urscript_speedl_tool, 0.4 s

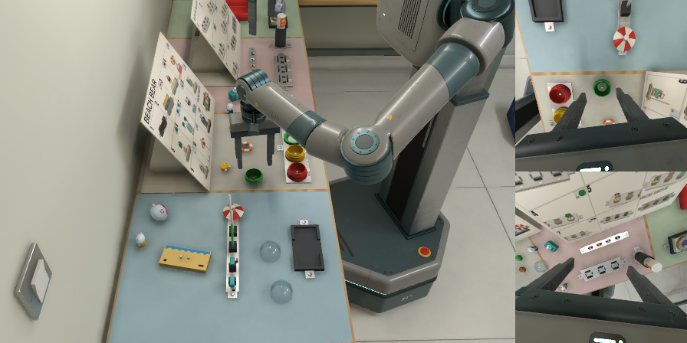R 22 875 1560, 0 100 -1, 46 1 89, 128. L -1 987 992, 1 100 1, -99 1 -15, 72. Base. Camera 1061, 1 72 69, 100 -1 0

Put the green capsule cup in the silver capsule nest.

speedl(in_tool([0.000, 0.000, 0.000, 0.00, 0.00, 0.00]), a=5) # right
rq_move(0) # right
speedl(in_tool([0.000, 0.002, 0.005, 0.00, 0.00, 0.00]), a=5) # left
rq_move(112) # left
set_base([0.000, 0.000, 0.000])
